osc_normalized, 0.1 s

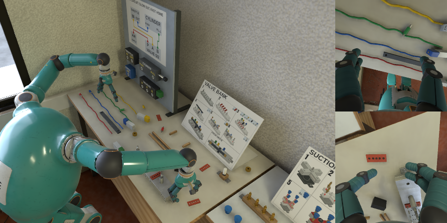R 275 -627 52, 0 -1 -100, -88 47 0, 59, tips 0 -38 137, 12 37 138, -12 38 138. L 500 123 125, -1 1 -100, 0 -100 -1, 126, tips 0 75 145, 12 -74 147, -12 -74 147. Base. Camera -320 -1019 1048, 61 50 -61, 64 -77 1

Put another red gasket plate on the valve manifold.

[0.045, -0.054, -0.007, 0.004, 0.000, -0.018, 0.06, 0.000, 0.000, 0.000, 0.000, 0.000, 0.000, 0.000, 0.000, 0.000, 0.000, 0.000, 0.000, 0.000, 0.000, 0.000, -1.00, 0.000, 0.000, 0.000, 0.000, 0.000, 0.000, 0.000, 0.000, 0.000, 0.000, 0.000, 0.000]
